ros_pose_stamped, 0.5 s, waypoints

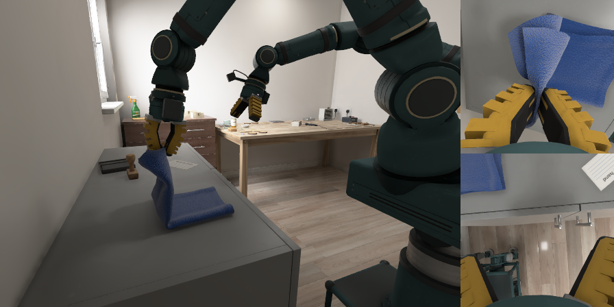R 444 364 1030, -2 39 -92, 100 7 0, 87. L 266 634 992, -1 18 -98, 6 -98 -18, 2. Camera -236 679 1107, 90 -36 -25, -37 -93 0
right_pose: {position: {x: 0.4438, y: 0.3636, z: 1.0302}, orientation: {x: -0.669, y: -0.716, z: -0.137, w: 0.145}}
right_gripper: {position: 0.0872}
left_pose: {position: {x: 0.2656, y: 0.6343, z: 0.9925}, orientation: {x: -0.995, y: -0.032, z: 0.001, w: 0.091}}
left_gripper: {position: 0.0024}

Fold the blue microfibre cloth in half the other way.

right_pose: {position: {x: 0.4436, y: 0.3643, z: 1.0293}, orientation: {x: -0.669, y: -0.716, z: -0.134, w: 0.145}}
left_pose: {position: {x: 0.2664, y: 0.6368, z: 0.9916}, orientation: {x: -0.996, y: -0.032, z: 0.003, w: 0.086}}
left_gripper: {position: 0.0016}
